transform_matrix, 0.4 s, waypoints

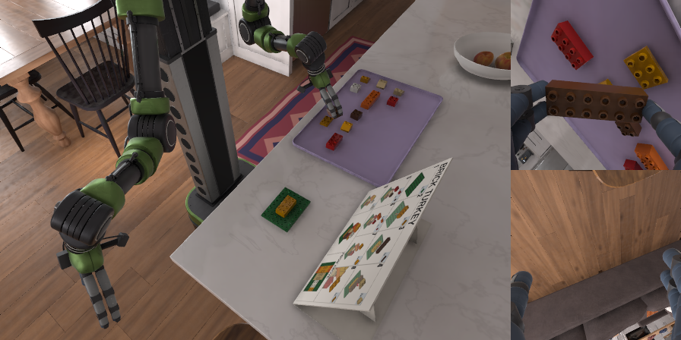R 387 -744 183, 27 -40 -88, 95 -6 32, 126, tips 0 -75 146, 12 74 147, -12 74 147. L 438 146 83, 60 -11 -79, -57 64 -52, 89, tips 0 53 145, 12 -53 147, -12 -53 147. Base. Camera 827 -681 872, -43 45 -78, 78 63 -7
right matrix: 0.184 0.945 0.271 0.387 0.916 -0.065 -0.396 -0.744 -0.357 0.321 -0.877 0.183; gripper: 0.126; thumb: 0.000 -0.075 0.146; index: 0.012 0.074 0.147; middle: -0.012 0.074 0.147
left matrix: -0.563 -0.568 0.601 0.438 -0.763 0.637 -0.113 0.146 -0.318 -0.522 -0.792 0.083; gripper: 0.089; thumb: 0.000 0.053 0.145; index: 0.012 -0.053 0.147; middle: -0.012 -0.053 0.147
base: 0.000 0.000 0.000

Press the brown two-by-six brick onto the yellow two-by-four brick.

right matrix: 0.184 0.944 0.275 0.387 0.915 -0.062 -0.399 -0.744 -0.359 0.325 -0.875 0.183
left matrix: -0.229 -0.764 0.603 0.457 -0.961 0.079 -0.264 0.059 0.154 -0.640 -0.753 0.093; gripper: 0.074; thumb: 0.000 0.022 0.142; index: 0.012 -0.026 0.145; middle: -0.012 -0.025 0.145
